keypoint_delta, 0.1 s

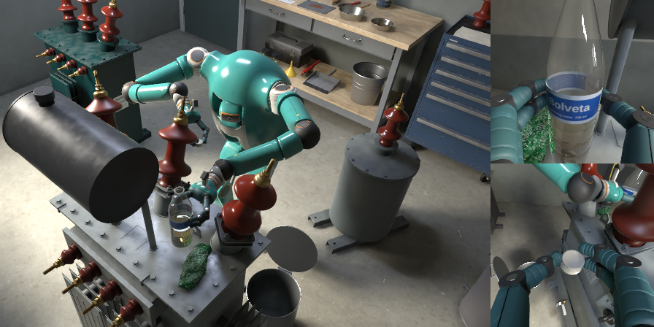R -115 943 1219, 40 37 -84, -82 -27 -51, 23, tips 0 -21 146, 12 16 146, -12 21 147. L -129 916 821, -47 1 -88, -88 0 47, 59, tips 0 40 145, 12 -36 146, -12 -36 146. Camera 1996, 4 65 76, 100 -6 0

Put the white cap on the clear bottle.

R500500500487496493512504508t500503499i500500500m500495499 L507472512512500494486500508t500477495i500519496m500518496
